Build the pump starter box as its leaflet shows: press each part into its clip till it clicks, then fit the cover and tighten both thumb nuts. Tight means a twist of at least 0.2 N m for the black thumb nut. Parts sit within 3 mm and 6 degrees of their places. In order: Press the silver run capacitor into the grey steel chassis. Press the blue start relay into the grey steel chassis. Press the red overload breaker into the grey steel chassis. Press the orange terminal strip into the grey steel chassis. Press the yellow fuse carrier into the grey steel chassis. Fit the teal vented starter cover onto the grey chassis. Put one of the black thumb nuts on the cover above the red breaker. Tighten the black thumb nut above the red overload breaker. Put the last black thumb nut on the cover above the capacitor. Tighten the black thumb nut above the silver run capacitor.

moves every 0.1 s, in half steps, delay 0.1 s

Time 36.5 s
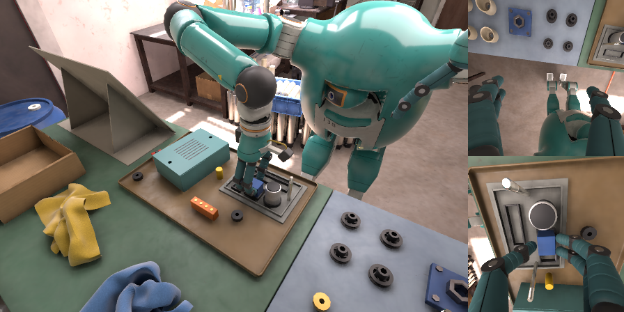C540 R507603355500600500441500419031t500476645i512524646m488524646e469533418 L585560338500600500415501552126t500575645i512426647m488426647e655523323

R461424521500506500500t500498500
R434430536500508500500t500498500m500501500
R411458550500512500500
R397484557502514501500
R392498560502514501500e474508585
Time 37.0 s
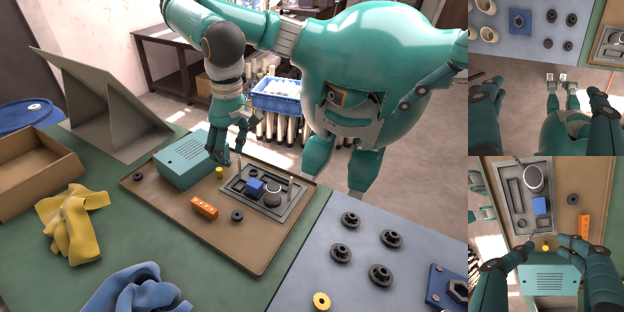C540 R491589363500600499435500424034t500474645i512525646m488525647e464528431 L585560338500600500415501552126t500575645i512426647m488426647e655523323

R392506560500514500500e481506583
R392508558500514500500
R392512560502514501500
R392516560502514501500
R395520557499514502500
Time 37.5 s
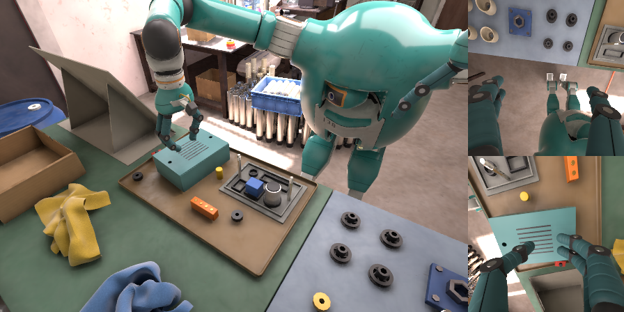C540 R461591380500600500425500434034t500474645i512525646m488525647e459531453 L585560338500600500415501552126t500575645i512426647m488426647e655523323

R398526555499514502500
R418534547502512501500
R449540529502508501500
R476532512
R492516503
